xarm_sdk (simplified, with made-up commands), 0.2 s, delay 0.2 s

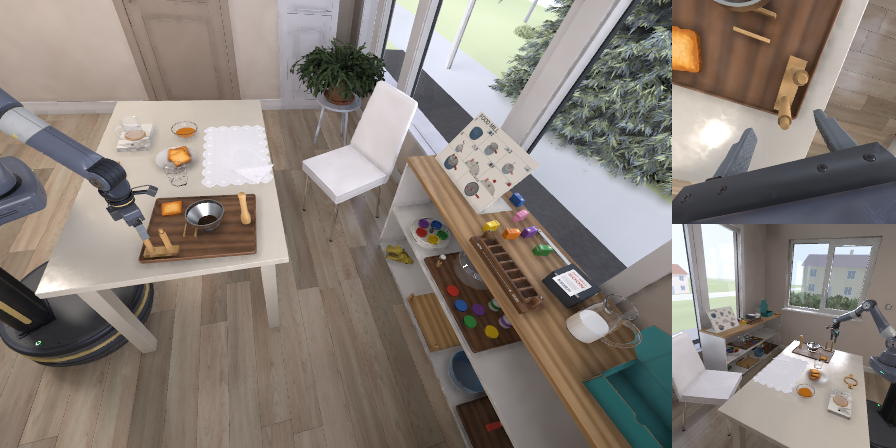R 340 -462 145, 0 0 -100, 0 -100 0, 76. Base. Camera 278 -1300 942, 53 40 -74, 69 -71 11
arm.set_servo_cartesian([339.6, -462.4, 145.1, -179.9, -0.2, -0.1])
arm.set_gripper_position(587)
base.move(0.0, 0.0, 0.0)

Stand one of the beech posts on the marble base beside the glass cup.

arm.set_servo_cartesian([339.3, -463.4, 103.7, -180.0, -0.2, -0.1])
arm.set_gripper_position(294)
base.move(-0.2, -0.1, 0.0)
